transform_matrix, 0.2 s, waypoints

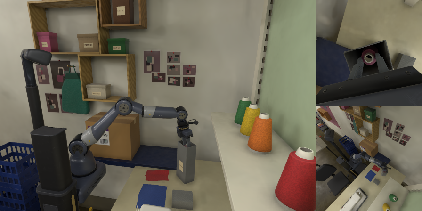R 248 -630 252, 14 -18 -97, -79 -62 0, 36. Camera -844 -664 807, 95 19 -26, 20 -98 0
matrix: 0.601 -0.787 0.141 0.248 -0.766 -0.617 -0.183 -0.630 0.231 0.002 -0.973 0.252; gripper: 0.036

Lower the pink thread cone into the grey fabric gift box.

matrix: 0.596 -0.788 0.155 0.248 -0.761 -0.616 -0.202 -0.630 0.254 0.003 -0.967 0.204; gripper: 0.026
